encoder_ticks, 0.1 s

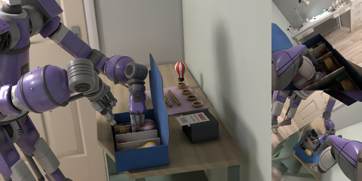R joints 71 54 -34 76 -74 95 74, 508 -300 271, 38 17 -91, -41 91 0, 18, tips 15 24 125, 15 70 126, 6 43 74, -10 40 66. L joints 50 21 -42 86 63 -69 -32, 465 12 65, -11 -7 -99, -38 93 -2, 11, tips 15 -29 124, 15 -64 125, 6 -45 63, -11 -43 56. Torso joints 498. Base. Camera 928 -1326 815, -29 88 -39, 96 28 -9
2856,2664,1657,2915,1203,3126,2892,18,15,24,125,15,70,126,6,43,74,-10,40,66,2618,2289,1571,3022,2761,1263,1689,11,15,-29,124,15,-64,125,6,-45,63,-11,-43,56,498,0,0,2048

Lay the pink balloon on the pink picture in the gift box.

2855,2664,1657,2916,1204,3126,2891,17,15,24,125,15,70,126,6,43,74,-10,40,66,2616,2288,1570,3018,2760,1267,1685,0,16,-43,120,17,-50,121,6,-45,63,-11,-43,56,498,0,0,2048
